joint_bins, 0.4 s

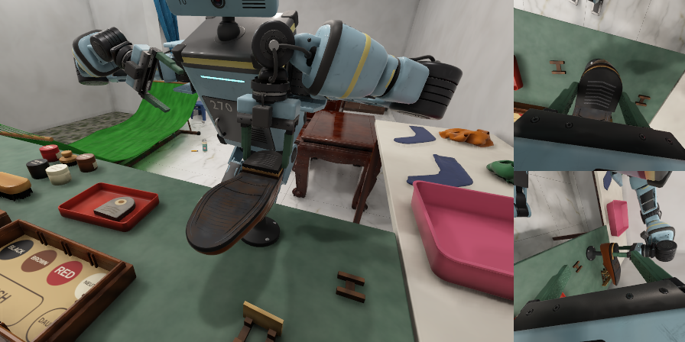R joints 113 51 -66 131 -59 50 -116, 354 -34 279, -14 86 -49, -9 48 87, 110. L joints 126 65 -78 123 101 -102 69, 416 296 189, 0 0 -100, -16 99 0, 74. Torso joints 355. Base. Camera 825 503 400, -77 -43 -47, -50 86 3

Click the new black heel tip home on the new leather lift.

128 128 128 128 128 128 128 254 123 129 126 129 123 132 127 140 128 128 128 128
